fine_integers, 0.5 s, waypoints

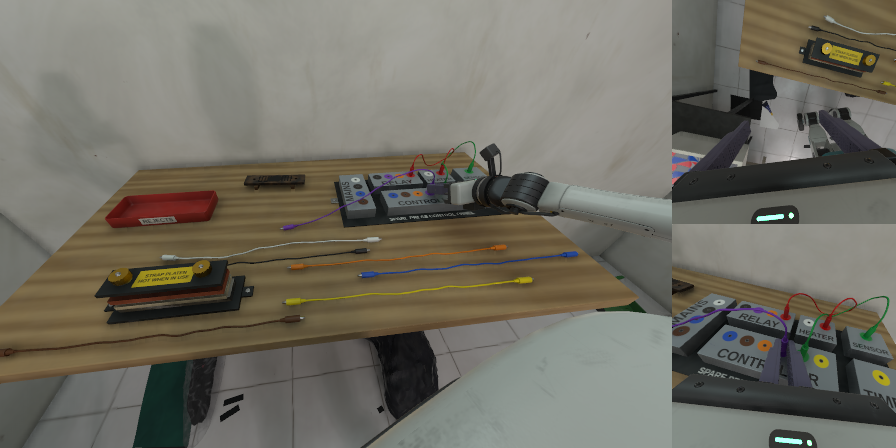R 521 -572 60, 85 -17 -50, -20 -98 -2, 12. L 410 327 286, 0 0 -100, 0 -100 0, 128. Base. Head -29 42. Camera 143 -39 440, 66 -36 -66, -48 -88 0
52138,-57169,6000,26299,-2781,15300,1157,40989,32654,28642,31409,5,16,12800,0,0,0,-4982,7257

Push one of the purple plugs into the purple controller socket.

51764,-57509,3550,26665,-2967,14540,0,41051,32581,28644,31415,5,3,12800,17,-2,0,-4978,7257
